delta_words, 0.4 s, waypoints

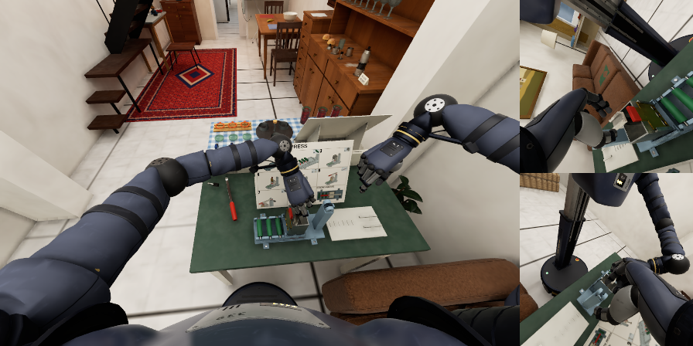R 321 414 281, 2 99 -13, -91 -4 -42, 31, tips 15 15 124, 15 79 126, 6 43 74, -10 40 66, -21 39 59. L 140 534 281, 42 91 3, -13 2 99, 31, tips 15 -23 125, 24 -70 126, 7 -69 126, -10 -40 66, -22 -39 59. Base. Head -1 52. Camera 1525, 0 78 62, 100 0 0

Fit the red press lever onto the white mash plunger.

R right 0 open 1t500500500m500500499r500500500l499500500 L left 25 up 84 away 16 ccw 14 close 8t500496499i500503500m500502499r500500500l500500500 B500500500
